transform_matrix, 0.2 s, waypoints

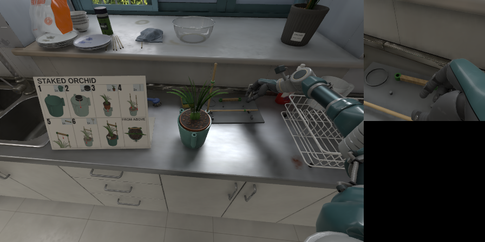R 634 -491 107, 13 56 -82, 97 -23 -1, 10, tips 15 29 125, 15 65 126, 6 44 74, -10 41 66, -21 39 60. Base. Head -15 46. Camera 131 -27 578, 67 -17 -72, -26 -97 0
matrix: 0.189 0.974 0.125 0.634 0.796 -0.227 0.561 -0.491 0.575 -0.007 -0.818 0.107; gripper: 0.010; thumb: 0.015 0.029 0.125; index: 0.015 0.065 0.126; middle: 0.006 0.044 0.074; ring: -0.010 0.041 0.066; little: -0.021 0.039 0.060
base: 0.000 0.000 0.000
head: -0.260 0.806

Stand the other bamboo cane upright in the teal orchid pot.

matrix: 0.190 0.974 0.126 0.635 0.796 -0.227 0.561 -0.489 0.575 -0.006 -0.818 0.099; gripper: 0.011; index: 0.015 0.064 0.126; middle: 0.006 0.044 0.073; ring: -0.010 0.041 0.065; little: -0.021 0.039 0.059
